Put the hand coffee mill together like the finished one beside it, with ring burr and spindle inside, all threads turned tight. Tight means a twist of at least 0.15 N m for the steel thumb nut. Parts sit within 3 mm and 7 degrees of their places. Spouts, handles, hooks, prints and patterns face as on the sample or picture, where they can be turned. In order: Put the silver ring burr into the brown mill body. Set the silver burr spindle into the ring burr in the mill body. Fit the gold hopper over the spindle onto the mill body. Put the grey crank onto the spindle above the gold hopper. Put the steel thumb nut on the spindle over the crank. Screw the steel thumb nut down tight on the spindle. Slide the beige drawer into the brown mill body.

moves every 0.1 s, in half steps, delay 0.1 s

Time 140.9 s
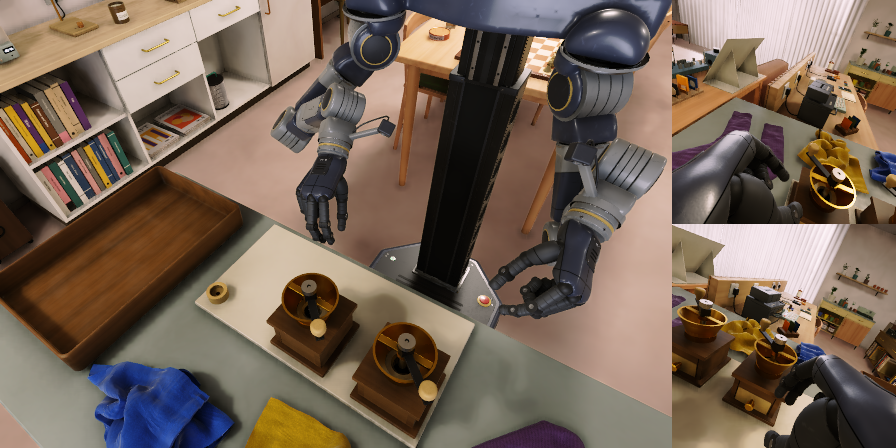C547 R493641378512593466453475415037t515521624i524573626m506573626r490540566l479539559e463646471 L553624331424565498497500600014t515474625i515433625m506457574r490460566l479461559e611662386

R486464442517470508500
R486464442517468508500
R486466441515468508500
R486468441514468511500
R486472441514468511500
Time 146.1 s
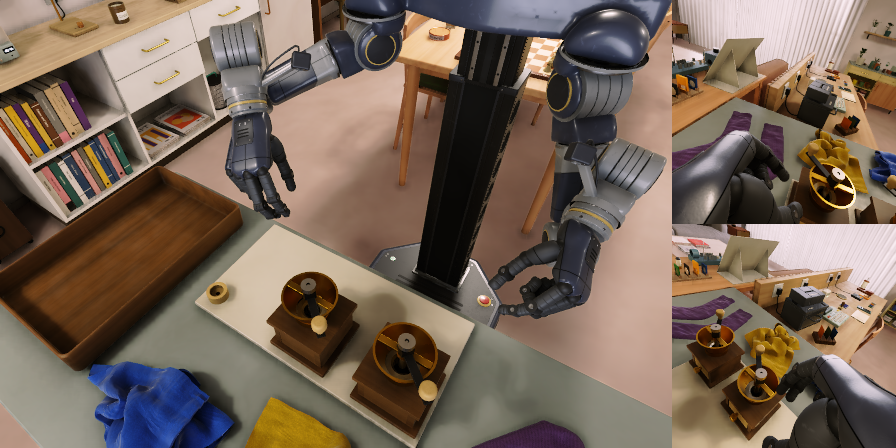C547 R475614374533594493480499402047t515516624i523578626m506577626r490540566l478539559e446618459 L553624331424564498497500600014t515474625i515433625m506457574r490460566l479461559e611662386

hold
hold
hold
hold
hold
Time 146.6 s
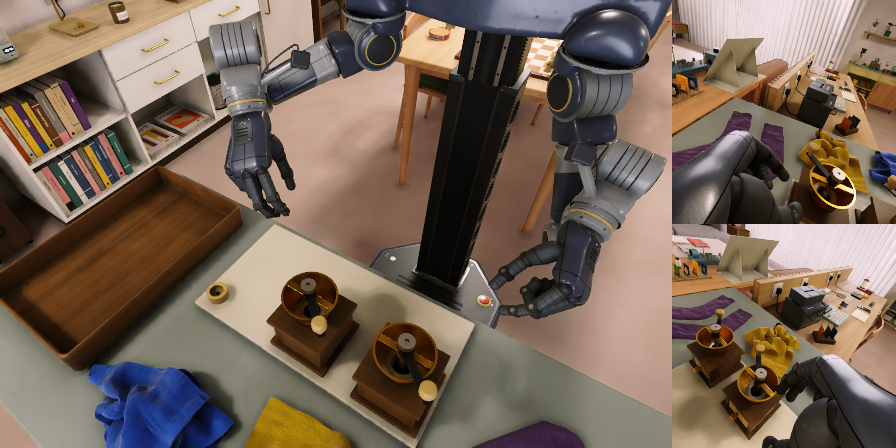C547 R475614374533594493480500402047t515516624i523578626m506577626r490540566l478539559e446618459 L553624331424564498497500600014t515474625i515433625m506457574r490460566l479461559e611662386

hold
hold
hold
hold
hold
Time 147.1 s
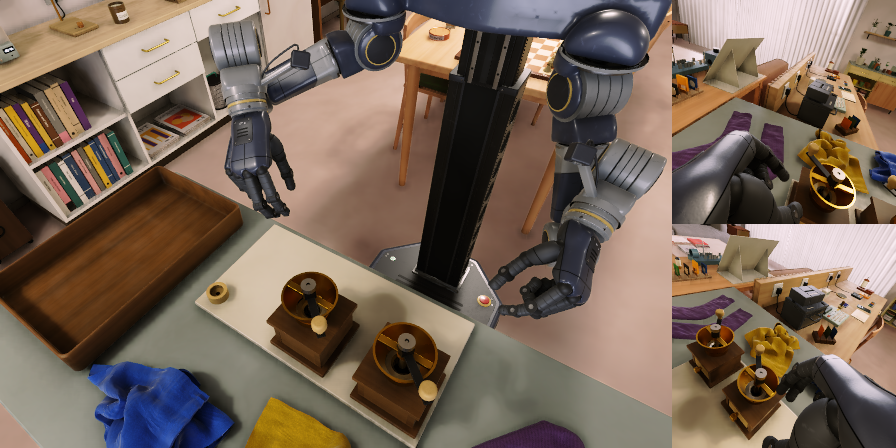C547 R475614374533594493480500402047t515516624i523578626m506577626r490540566l478539559e446618459 L553624331424564498497500600014t515474625i515433625m506457574r490460566l479461559e611662386

done
